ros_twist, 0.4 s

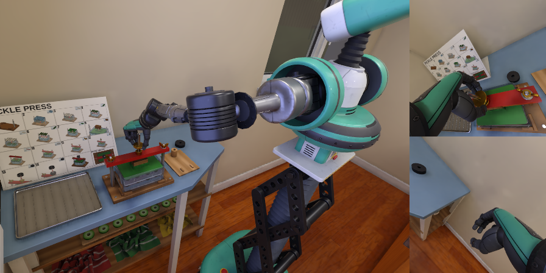R 446 -217 154, -1 0 -100, 98 18 0, 18, tips 15 30 125, 24 63 125, 6 63 126, -10 40 66, -21 39 60. L 431 469 194, 1 1 -100, -97 -25 -1, 35, tips 16 -21 124, 24 -70 126, 6 -71 125, -10 -43 56, -22 -41 51. Base. Camera -253 808 718, 60 -61 -52, -63 -76 15

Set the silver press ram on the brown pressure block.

right_twist: {linear: {x: 0.000, y: 0.000, z: 0.000}, angular: {x: 0.00, y: 0.00, z: 0.00}}
right_gripper: {position: 0.018}
right_thumb: {thumb_x: 0.000, thumb_y: 0.000, thumb_z: 0.000}
right_index: {index_x: 0.000, index_y: 0.000, index_z: 0.000}
right_middle: {middle_x: 0.000, middle_y: 0.000, middle_z: 0.000}
right_ring: {ring_x: 0.000, ring_y: 0.000, ring_z: 0.000}
right_little: {little_x: 0.000, little_y: 0.000, little_z: 0.000}
left_twist: {linear: {x: 0.000, y: 0.000, z: -0.025}, angular: {x: 0.00, y: 0.00, z: 0.00}}
left_gripper: {position: 0.020}
left_thumb: {thumb_x: 0.000, thumb_y: 0.000, thumb_z: 0.000}
left_index: {index_x: 0.000, index_y: 0.000, index_z: 0.000}
left_middle: {middle_x: 0.000, middle_y: 0.000, middle_z: 0.000}
left_ring: {ring_x: 0.000, ring_y: 0.000, ring_z: 0.000}
left_little: {little_x: 0.000, little_y: 0.000, little_z: 0.000}
cmd_vel: {linear: {x: 0.000, y: 0.000}, angular: {z: 0.000}}
